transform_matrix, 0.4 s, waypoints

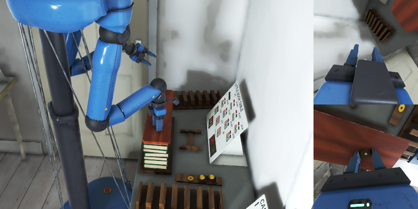R 283 -166 224, 0 0 -100, -7 -100 0, 37. L 428 227 369, 82 0 -58, -58 1 -82, 43. Base. Camera -271 -1291 1209, 36 74 -57, 90 -43 2
right matrix: 0.998 -0.066 -0.001 0.283 -0.066 -0.998 -0.001 -0.166 -0.001 0.001 -1.000 0.224; gripper: 0.037
left matrix: -0.002 -0.577 0.817 0.428 -1.000 0.006 0.002 0.227 -0.006 -0.817 -0.577 0.369; gripper: 0.043
base: 0.000 0.000 0.000

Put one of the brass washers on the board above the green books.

right matrix: 0.998 -0.066 -0.001 0.283 -0.066 -0.998 -0.001 -0.166 -0.001 0.001 -1.000 0.229
